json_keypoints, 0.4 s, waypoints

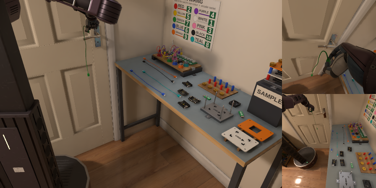R 377 -295 1099, 6 34 -94, 99 -17 0, 3, tips 16 28 91, 15 49 92, 6 38 53, -9 36 47, -18 35 43. Base. Camera -856 -541 1446, 85 -4 -53, -4 -100 1
{"arm": {"points": [369.8, -334.9, 1211.7, 365.7, -292.7, 1098.9, 388.2, -296.6, 1098.9], "thumb": [15.6, 27.9, 90.9], "index": [15.2, 49.0, 91.7], "middle": [5.6, 37.6, 53.0], "ring": [-8.9, 35.9, 47.0], "little": [-18.3, 35.2, 43.0]}, "base": [0.0, 0.0, 0.000]}

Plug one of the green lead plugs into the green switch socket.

{"arm": {"points": [369.6, -334.9, 1248.1, 367.0, -292.9, 1135.3, 386.7, -296.3, 1135.3], "thumb": [16.8, 46.6, 78.5], "index": [19.1, 32.2, 80.8], "middle": [5.7, 37.6, 52.9], "ring": [-9.0, 36.1, 46.7], "little": [-17.7, 34.4, 43.6]}, "base": [0.0, 0.1, 0.000]}
